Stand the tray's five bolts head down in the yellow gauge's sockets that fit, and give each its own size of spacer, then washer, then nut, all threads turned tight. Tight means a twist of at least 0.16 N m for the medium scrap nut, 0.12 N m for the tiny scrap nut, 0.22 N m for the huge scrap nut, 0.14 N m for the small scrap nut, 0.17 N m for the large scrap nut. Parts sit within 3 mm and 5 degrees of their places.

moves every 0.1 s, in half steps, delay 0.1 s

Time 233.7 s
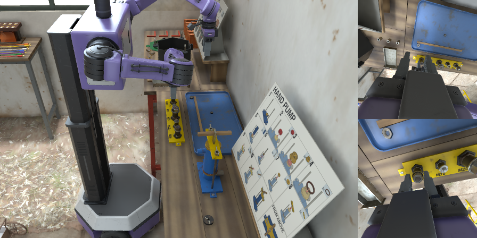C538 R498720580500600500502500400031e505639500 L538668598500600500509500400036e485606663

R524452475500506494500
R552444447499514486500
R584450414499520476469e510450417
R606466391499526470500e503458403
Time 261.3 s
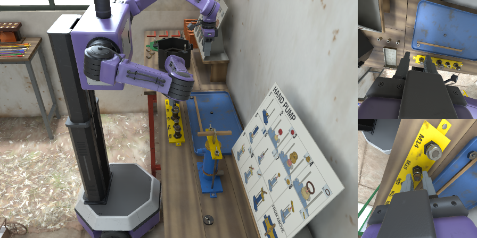C538 R500721564500600500562500578026e504644483 L538668598500600500509500400036e485606663

R500500500500348500500
R500500500498348499500e494518495
R500500500500348500500
R500500500500348500500e492522494
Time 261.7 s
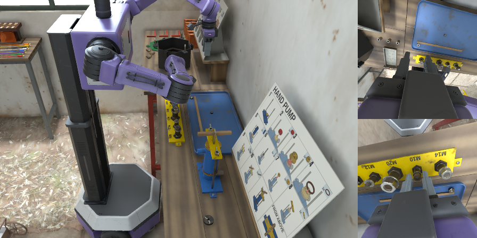C538 R500721564500600500480500598026e503646482 L538668598500600500509500400036e485606663

R500500500500348500500
R498500499500350500500e494520495
R500500500500350500500e494516495
R500500500500374500500
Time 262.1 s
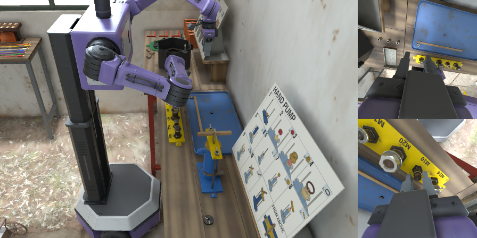C538 R500721563500600500412500548026e502649481 L538668598500600500508500400036e485606663

R500500500500420500500
R500500500500464500474
hold
hold
